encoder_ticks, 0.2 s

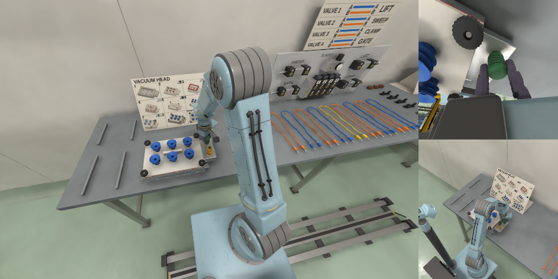R joints -16 27 -6 116 -7 44 -40, 497 87 72, 0 0 -100, 59 -81 0, 28. Torso joints 498. Base. Camera 17 169 624, 65 -14 -75, -21 -98 0
1867,2350,1982,3363,1964,2550,1591,28,498,0,0,2048

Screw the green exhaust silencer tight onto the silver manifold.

1801,2362,1896,3352,2026,2559,1834,18,499,0,0,2048
